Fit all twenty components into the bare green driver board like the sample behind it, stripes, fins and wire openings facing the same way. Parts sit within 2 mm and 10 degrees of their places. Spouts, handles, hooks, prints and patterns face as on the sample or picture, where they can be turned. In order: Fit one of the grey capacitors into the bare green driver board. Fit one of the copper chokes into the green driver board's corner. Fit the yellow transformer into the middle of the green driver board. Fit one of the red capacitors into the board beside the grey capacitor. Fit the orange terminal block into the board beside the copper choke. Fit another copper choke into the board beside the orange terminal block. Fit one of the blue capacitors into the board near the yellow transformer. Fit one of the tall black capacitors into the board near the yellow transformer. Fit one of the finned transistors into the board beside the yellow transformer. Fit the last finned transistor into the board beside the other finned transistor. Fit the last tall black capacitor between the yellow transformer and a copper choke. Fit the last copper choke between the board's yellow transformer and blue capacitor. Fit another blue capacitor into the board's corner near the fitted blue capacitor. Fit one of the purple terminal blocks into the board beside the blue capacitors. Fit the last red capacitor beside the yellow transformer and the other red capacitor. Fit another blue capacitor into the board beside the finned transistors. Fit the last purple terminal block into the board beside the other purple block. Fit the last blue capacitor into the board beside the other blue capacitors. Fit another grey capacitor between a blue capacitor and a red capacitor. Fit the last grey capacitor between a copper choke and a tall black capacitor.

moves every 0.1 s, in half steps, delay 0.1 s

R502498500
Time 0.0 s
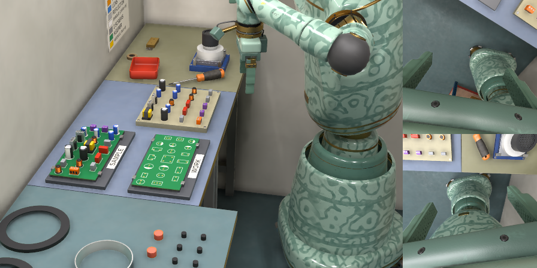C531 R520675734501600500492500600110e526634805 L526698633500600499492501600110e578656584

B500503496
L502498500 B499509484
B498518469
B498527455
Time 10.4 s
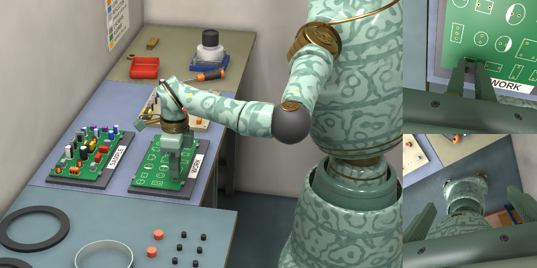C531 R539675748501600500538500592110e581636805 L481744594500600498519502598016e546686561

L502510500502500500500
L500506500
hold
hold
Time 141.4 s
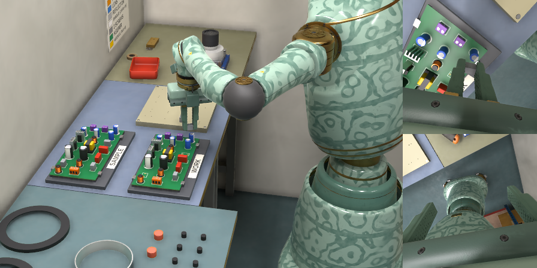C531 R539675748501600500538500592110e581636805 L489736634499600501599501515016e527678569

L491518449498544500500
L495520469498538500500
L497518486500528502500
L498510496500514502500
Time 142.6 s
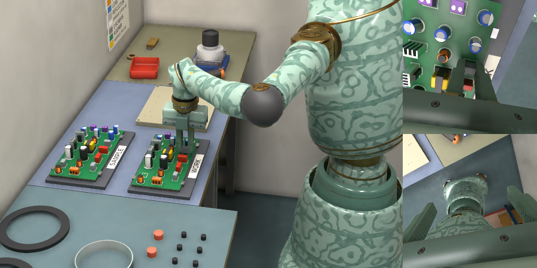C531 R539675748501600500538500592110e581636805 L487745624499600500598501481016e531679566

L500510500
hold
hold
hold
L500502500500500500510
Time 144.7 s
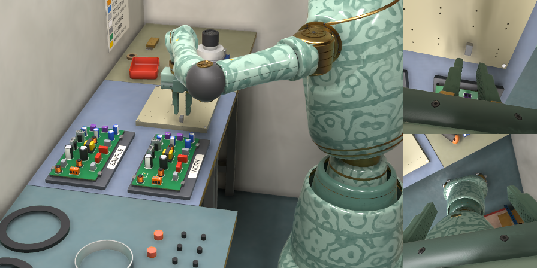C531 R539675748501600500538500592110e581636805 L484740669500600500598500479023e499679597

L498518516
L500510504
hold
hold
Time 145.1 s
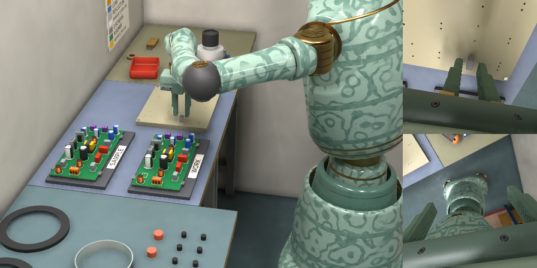C531 R539675748501600500538500592110e581636805 L483742671500600500598501479023e498681599

hold
L502510500500498500500
L502518500500496500500
L500518498
L500514498
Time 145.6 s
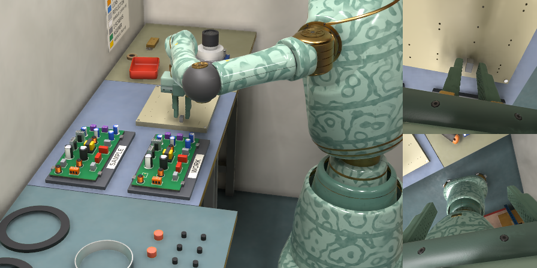C531 R539675748501600500538500592110e581636805 L483745671500600500598500481023e498682599

hold
L500502500
hold
hold
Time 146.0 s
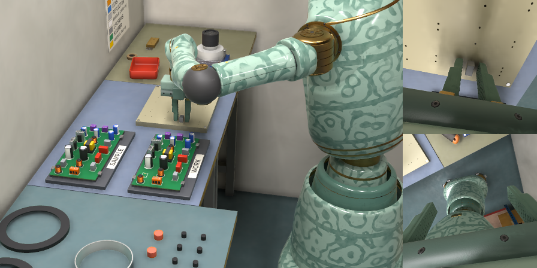C531 R539675748501600500538500592110e581636805 L483747671500600500598500481023e498683599

L502498500500500500477
hold
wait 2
L500496500
L500484500
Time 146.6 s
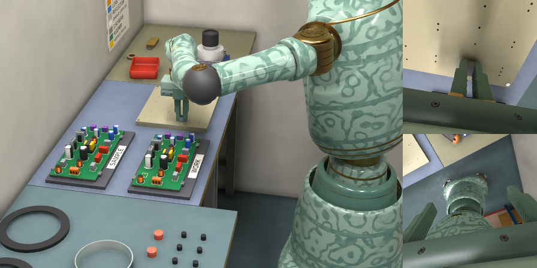C531 R539675748501600500538500592110e581636805 L483746671500600500598500481009e498683599

L500468496
L494452475500502500500
L487444452
L479456426
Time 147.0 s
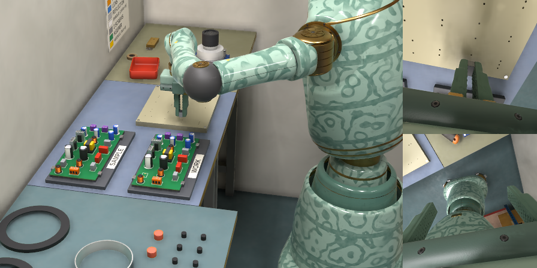C531 R539675748501600500538500592110e581636805 L482739667499600500598501480009e501678595

L473474409
L471488401
L470494399
L472498399
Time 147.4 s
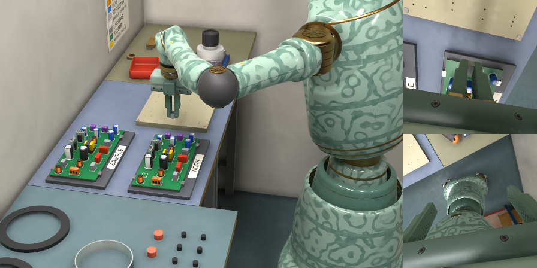C531 R539675748501600500538500592110e581636805 L476734648500600501598500480009e511678581

L470498399
L470498399
L472500399
L472500399
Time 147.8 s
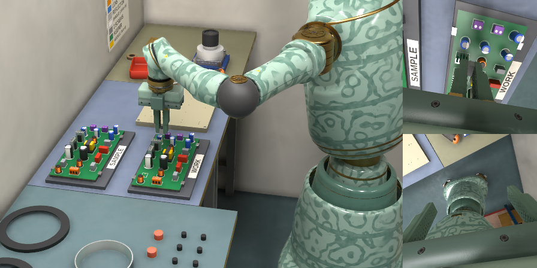C531 R539675748501600500538500592110e581636805 L470734626500600501598500480009e522678572

L471500401
L473502409498498502500
L475508421
L481520444
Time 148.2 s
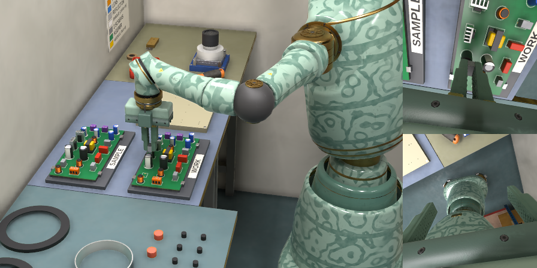C531 R539675748501600500538500592110e581636805 L464734605500600500598500481009e527678568

L489532465
L496530483
L500522496500500500500
L502512500
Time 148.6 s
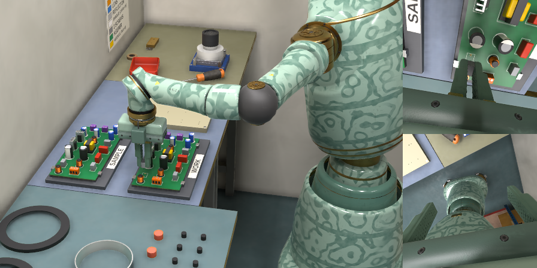C531 R539675748501600500538500592110e581636805 L462740598500600500598500481009e528678568

hold
hold
hold
L500506500
L502514500
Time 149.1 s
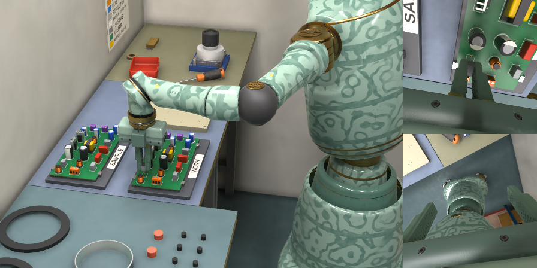C531 R539675748501600500538500592110e581636805 L462741598500600500598500481009e528679568

L502516500
L500514500
L500512502
L502510500
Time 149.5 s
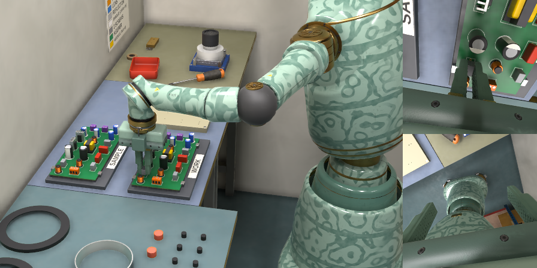C531 R539675748501600500538500592110e581636805 L462745599500600500598500481009e527679568

L502506500
hold
hold
L500502500500500500515
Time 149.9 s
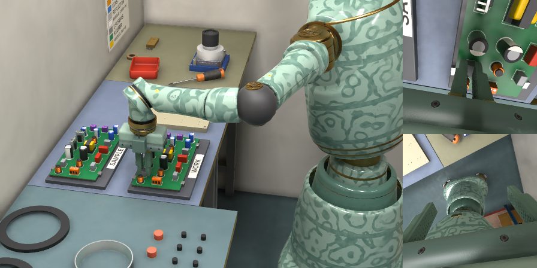C531 R539675748501600500538500592110e581636805 L462746599500600500598500481009e527679568

L500500500
L500496500
L502492500
L502480500
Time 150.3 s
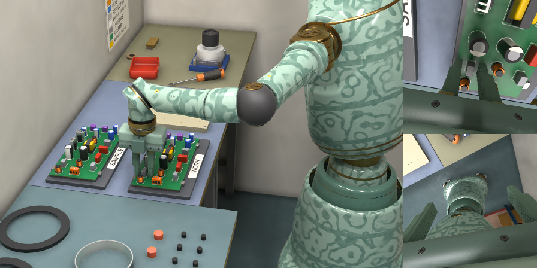C531 R539675748501600500538500592110e581636805 L462745599500600500598500481024e527679568

L502464498
L504442498
L508422497
L517408494
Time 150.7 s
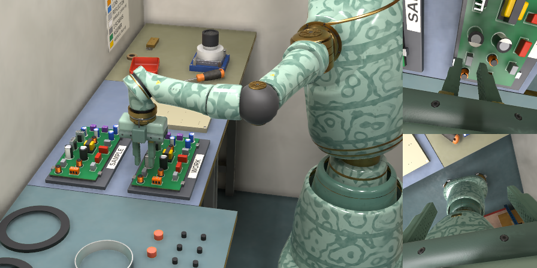C531 R539675748501600500538500592110e581636805 L463734598499600500598501481024e529678567

L523406490
L525418488
L523434490
L519456494
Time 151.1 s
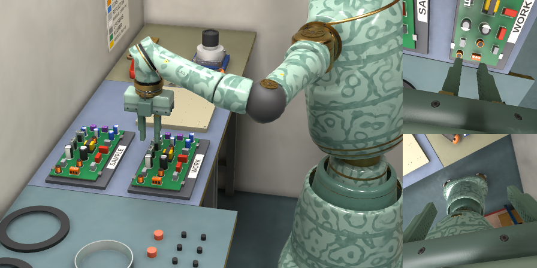C531 R539675748501600500538500592110e581636805 L467716596499600500598501481024e533676565

L510476497
L504490498
hold
hold
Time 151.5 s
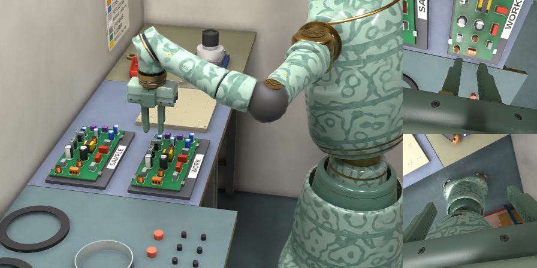C531 R539675748501600500538500592110e581636805 L469713596499600500598501481024e533675565

hold
hold
hold
hold
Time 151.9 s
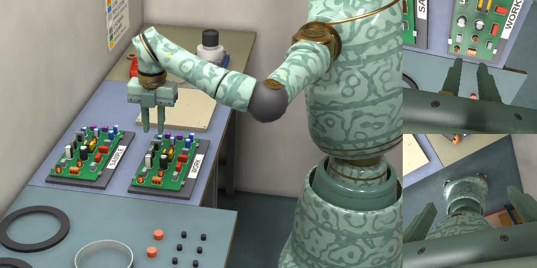C531 R539675748501600500538500592110e581636805 L469713596500600500598500481024e533675565

hold
hold
hold
hold
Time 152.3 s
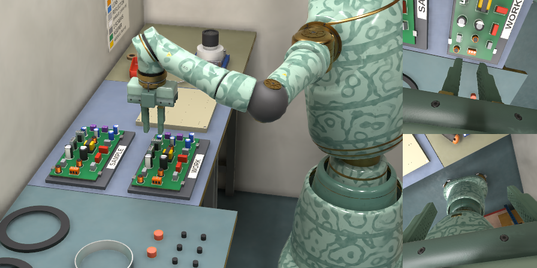C531 R539675748501600500538500592110e581636805 L469713596500600500598500481024e533675565

done
